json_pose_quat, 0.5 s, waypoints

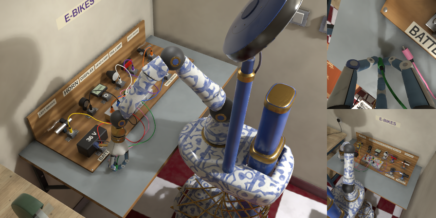R 362 387 27, -4 27 -96, 11 -95 -28, 9, tips 0 -17 146, 9 6 145, -9 5 145. Base. Camera -342 1078 1387, 38 -58 -72, -84 -54 -1
{"arm": {"position": [0.362, 0.387, 0.027], "rotation": [0.139, -0.989, -0.059, 0.010], "gripper": 0.009, "thumb": [0.000, -0.017, 0.146], "index": [0.009, 0.006, 0.145], "middle": [-0.009, 0.005, 0.145]}, "base": [0.000, 0.000, 0.000]}

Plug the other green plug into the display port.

{"arm": {"position": [0.372, 0.373, 0.073], "gripper": 0.001, "thumb": [0.000, -0.001, 0.138], "index": [-0.007, -0.005, 0.134], "middle": [0.007, -0.005, 0.133]}}
